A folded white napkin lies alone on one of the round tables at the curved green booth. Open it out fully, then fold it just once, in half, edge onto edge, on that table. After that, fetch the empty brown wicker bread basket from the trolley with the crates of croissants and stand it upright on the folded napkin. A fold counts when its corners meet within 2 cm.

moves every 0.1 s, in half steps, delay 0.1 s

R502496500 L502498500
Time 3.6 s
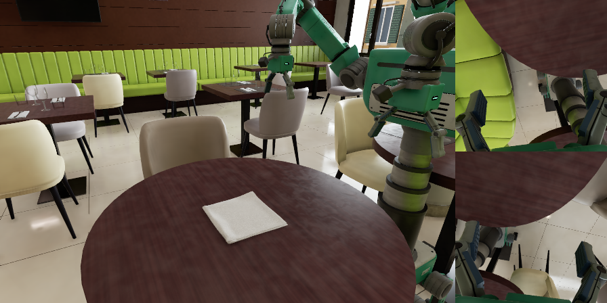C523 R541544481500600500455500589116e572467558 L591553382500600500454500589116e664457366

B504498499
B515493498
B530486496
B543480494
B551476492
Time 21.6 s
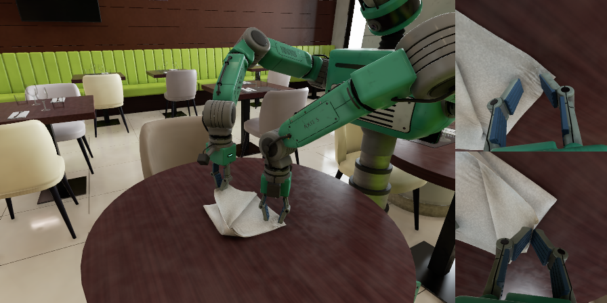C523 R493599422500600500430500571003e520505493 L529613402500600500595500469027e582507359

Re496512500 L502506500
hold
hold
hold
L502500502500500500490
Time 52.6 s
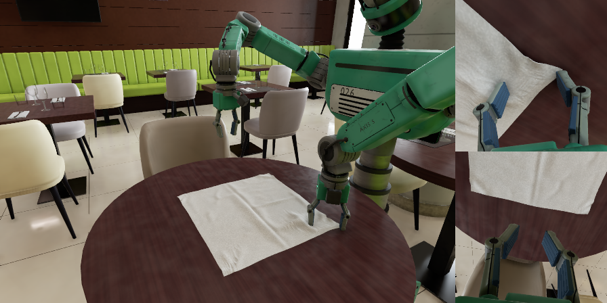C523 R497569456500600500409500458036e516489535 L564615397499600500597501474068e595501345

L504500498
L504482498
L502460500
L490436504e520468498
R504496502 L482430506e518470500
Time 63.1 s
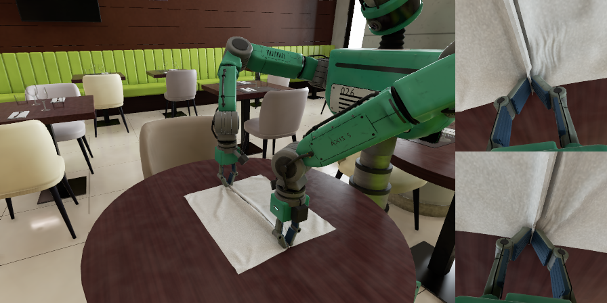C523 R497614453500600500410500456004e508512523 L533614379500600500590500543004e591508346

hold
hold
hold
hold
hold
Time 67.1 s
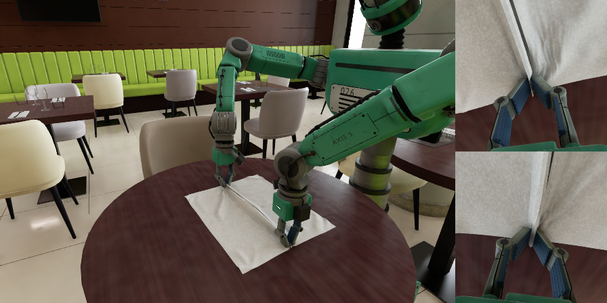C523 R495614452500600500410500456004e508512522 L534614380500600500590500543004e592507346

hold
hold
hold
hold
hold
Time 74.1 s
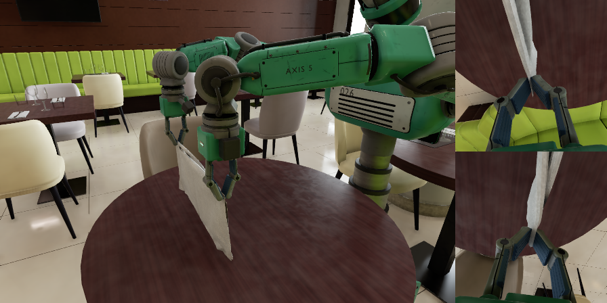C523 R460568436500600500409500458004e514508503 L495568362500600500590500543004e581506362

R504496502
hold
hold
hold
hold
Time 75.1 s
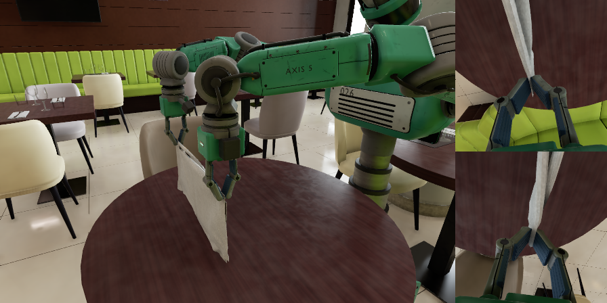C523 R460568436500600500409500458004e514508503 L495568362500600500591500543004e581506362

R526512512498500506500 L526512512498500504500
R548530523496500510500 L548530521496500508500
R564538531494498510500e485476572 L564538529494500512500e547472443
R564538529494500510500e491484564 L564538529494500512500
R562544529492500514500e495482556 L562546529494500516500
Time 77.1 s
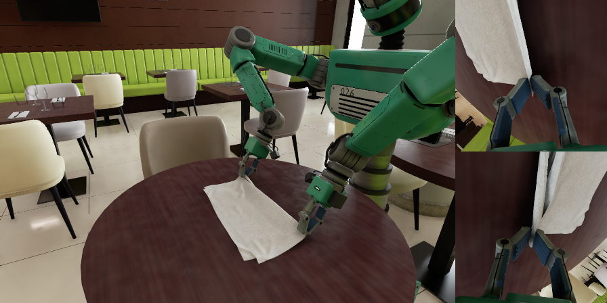C523 R512610460453585478423448464003e510504525 L546611386453586479578552536004e593499348

L502496500
hold
hold
hold
R500498500
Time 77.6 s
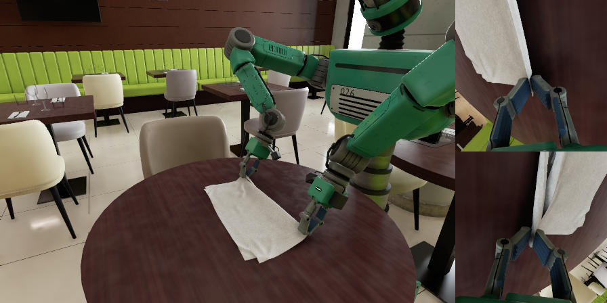C523 R512610460453585478423448464003e510504525 L546611386453586479578552536004e593499348

L500498500
hold
R502496500
hold
hold
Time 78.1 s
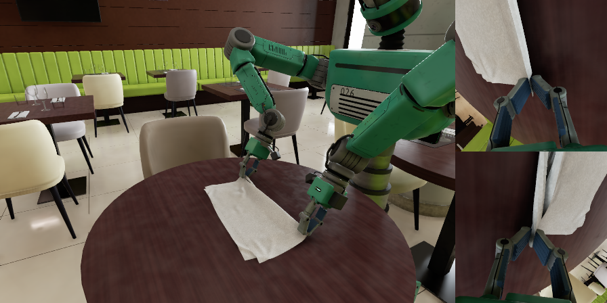C523 R511610460453585478423448464003e510504525 L546611386453586479578552536004e593499348

R500498500500500500528 L502498500498500502527
hold
R502498502 L502498500500500500500
hold
hold
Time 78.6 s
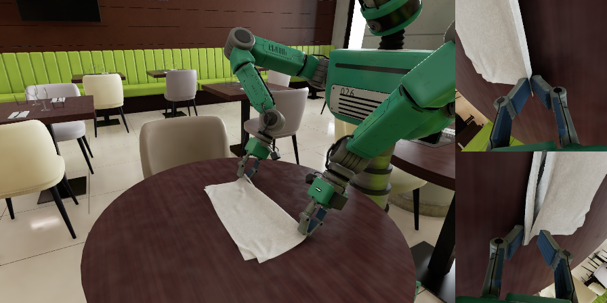C523 R511611460453585478423448464032e510504525 L546611386453585478578552536012e593499348

hold
hold
hold
R502496500 L502496502
R502494500 L502494502
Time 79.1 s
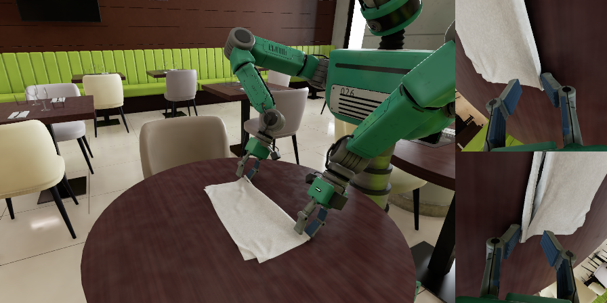C523 R511611460453585478423448464032e510504525 L546611386453585478578552536031e593499348

R502488500 L504488502
R510474504 L510474504
R518460510 L518460508
R520448510500504494500 L520448510504496494500
R516444508504508486500 L516444508508492488500
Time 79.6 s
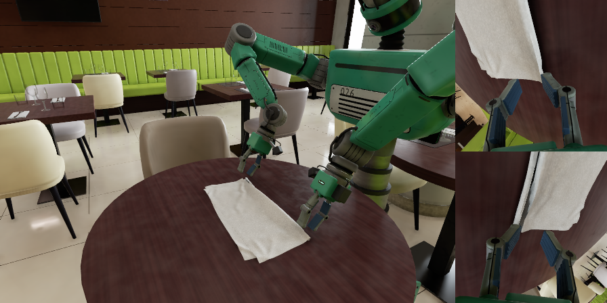C523 R514604461454586478422449464032e512498528 L549604387454586479578550537031e597492349

R506442504506514478500 L506442502514486482500
R496444498506518472500 L498444498520482478500
R482454490504522472500 L482454492520478478500
R470468484504526474500 L468468486518474482500
R456482479504530476500e492514498 L454482479516470484500e494516488
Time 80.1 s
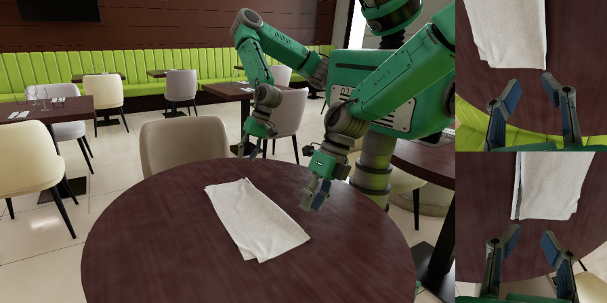C523 R511592460471595488408469478032e517487532 L546592386472595486577531556031e604480351

R446488475504530478500e484526490 L446488475516468484500e486534482
R440490473504532480500e484532484 L442490471514468484500e478542484
R440490473504532480500e484536478 L442490471514468484500
R440490473504532480500e484538474 L442490471514468484500
R440488471504532480500e486540468 L440488473514468486500
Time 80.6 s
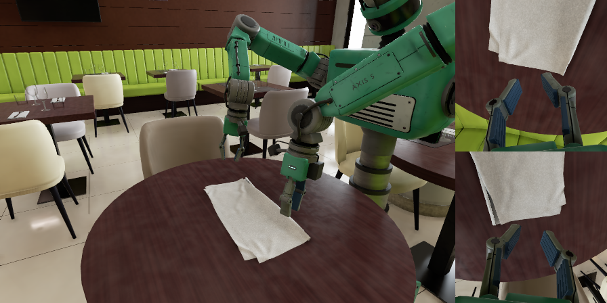C523 R496589453488599497401488504032e514494529 L531589378490599493561511579031e599490348

R440488471504532480500e485542462 L440488473512470486500
R444490475504528482500e487542462 L446490473512472486500
R466492485502518490500 L466492485508482492500
R488496494 L488496494
hold
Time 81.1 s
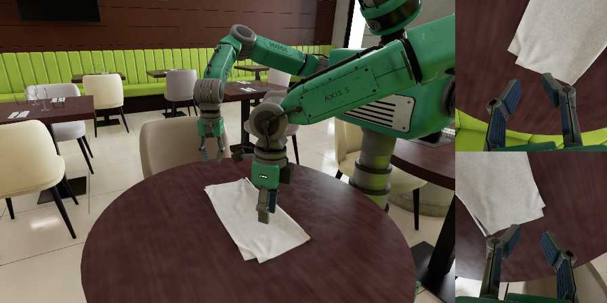C523 R485588448500600500403500523032e512501522 L519588373501600501545499589031e593498349

hold
hold
L502498500
R504504500500492500525 L504504502500506500526
R508516498500480500500 L506516504500518500500
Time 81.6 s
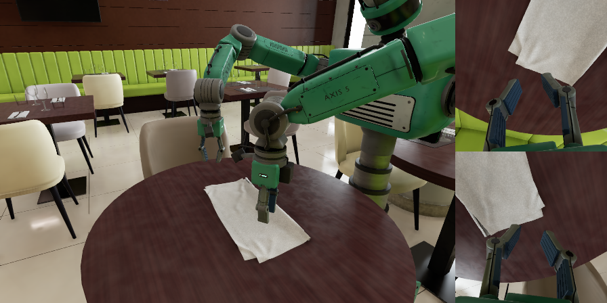C523 R485588448500600500402500521032e512501522 L520588373500600500547500589031e593498349

R510526496500468500500 L508526506500528500500
R510530496500464500500 L510530508500532500500
R510528496500464500500 L510530510500532500500
R510530498500464500500 L510530510500532500500
R510528496498464500500e492532494 L510530508500532500500
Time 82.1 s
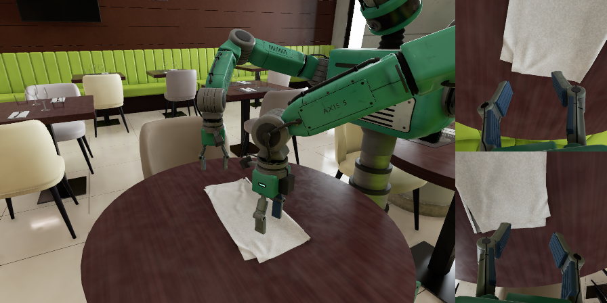C523 R487596446500600500400500491057e510506520 L521596375501600500568499573057e592502348

R510530496498464500500e492534494 L510528508500534502500
R510528498500464500500e494530492 L508526506500532502500
R508526498500464502500e496524490 L510526508500532500500
R508528498500468502500e496524490 L508530506500528500500
R508534498500476500500e496528488 L506534506500522500500
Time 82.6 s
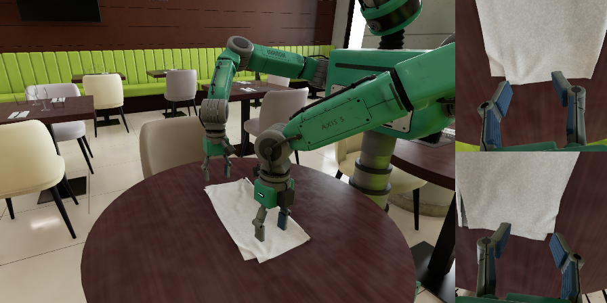C523 R489604445500600500408500461057e509512519 L523604377500600500586500551057e591507347

R506538498500486500500e496532488 L506538504500514500500
R504542500500494500500e496534488 L504542502
R502536500 L504536502
R502524500 L502524502
R502512502 L500512500
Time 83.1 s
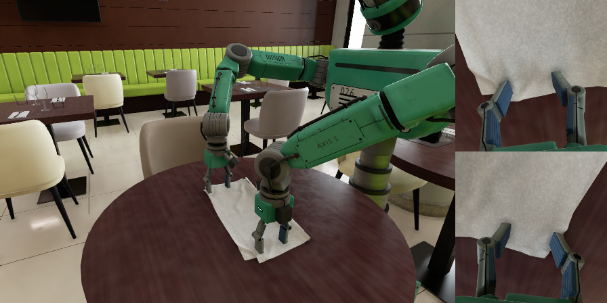C523 R489614445500600500411500455057e508518517 L524614377500600500589499545057e588512347

R504504506500502500500 L498504500500502500500
R504504510500504500500 L492504502500506500500
R504504512500508500500 L486504504500508500500
R504504516500508500500 L484504504500508500500
R502504518500508500500 L484504506500508500500e490524506
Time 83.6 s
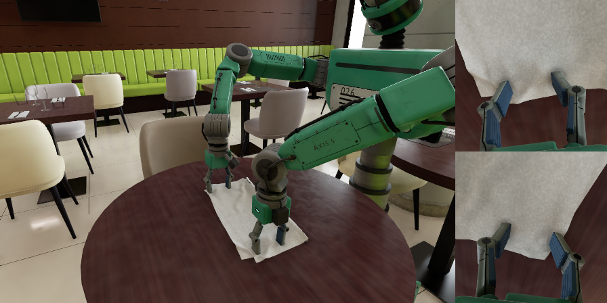C523 R490614446499600500409499459056e508517518 L521614378500600500591500541057e587514349

R502504518500508500500 L484504506500508500500
R504504518502510498500 L482504506500508500500
R504504516502510498500 L482504504500508500500
R504504516500508500500 L484504506500508500500
R504504514500506500500 L488504504
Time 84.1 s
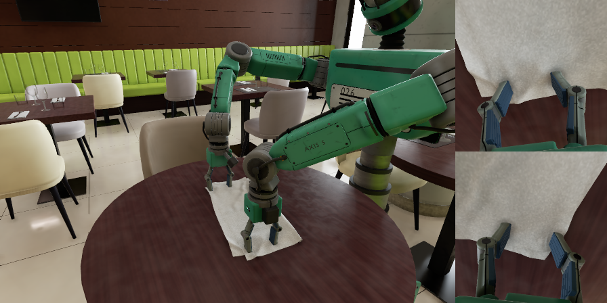C523 R490614450499600499406499465057e508516521 L517614379501600500594499535057e585517351

hold
L500504502
hold
hold
R502486504 L500486500
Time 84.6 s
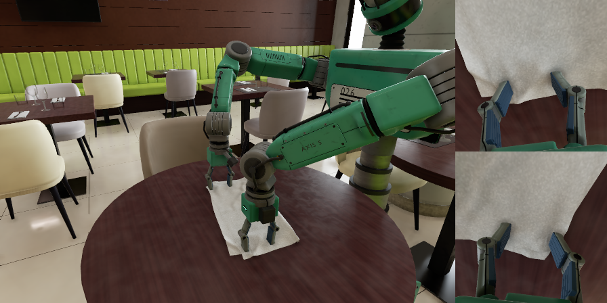C523 R490614450500600499406499467056e508515522 L516614379500600500594500534057e584517351

R504470498 L494470498500502502500
R516466470e504496478 L464466491500506502500
R531476442 L432476481500512504500
R537488421 L408490475500516504500
R537496419 L406496473498516504500
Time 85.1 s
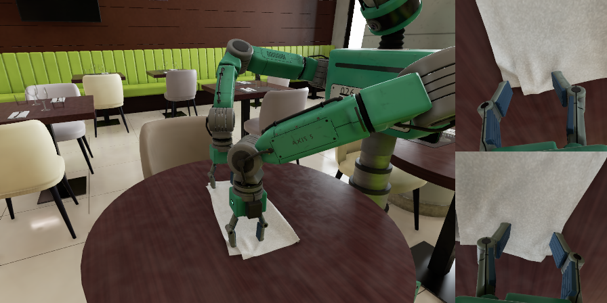C523 R495609441500600500406500467057e510514514 L503609376499600500596501527057e580520357

R533506434 L426506479498512504500
R525516456e509528454 L448514487498508506500
R512512480e502528476 L474514492498506504500
R504504494e500516492
hold
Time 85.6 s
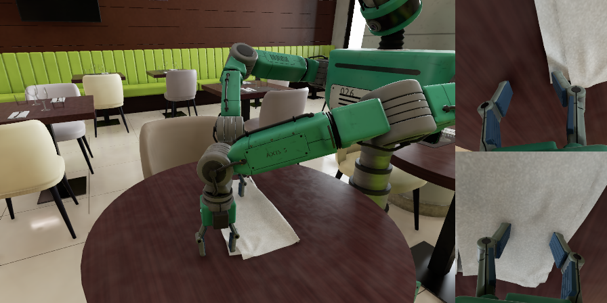C523 R499612430500600500406500467057e512517505 L491612372497600499598503520057e574531367

hold
hold
hold
hold
L506496502
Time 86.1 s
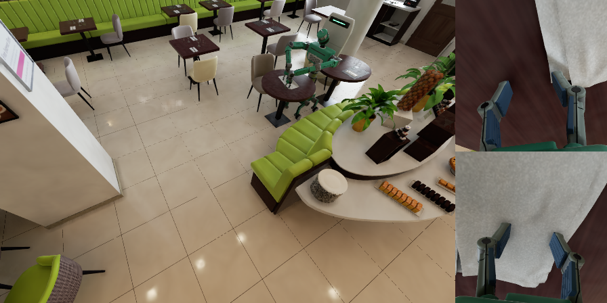C552 R737911940500600500409500459057e744816999 L733911881497600499596504527057e817830882

hold
hold
hold
R502502500 L500502504
R502508500 L497508508
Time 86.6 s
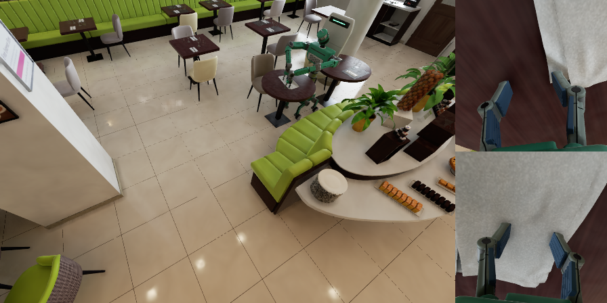C552 R737911940500600500409500459057e744816999 L733911882496600499596504527057e817830882

R502510502 L499512508
R502508502 L502510504
R502504502 L504504502
hold
hold
